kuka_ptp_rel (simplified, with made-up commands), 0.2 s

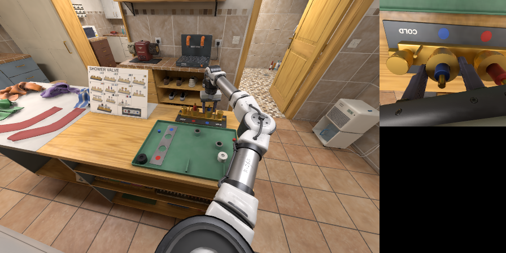R joints 22 97 -85 57 -87 97 -164, 900 70 939, 2 0 -100, -32 95 -1, 52. Torso joints 582. Base. Camera 251 21 1380, 72 19 -67, 25 -97 0

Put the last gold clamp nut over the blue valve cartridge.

PTP_REL {A1 -0.12, A2 -0.32, A3 -0.21, A4 -0.16, A5 -0.15, A6 -0.29, A7 -0.08}
GRIP(42.4)
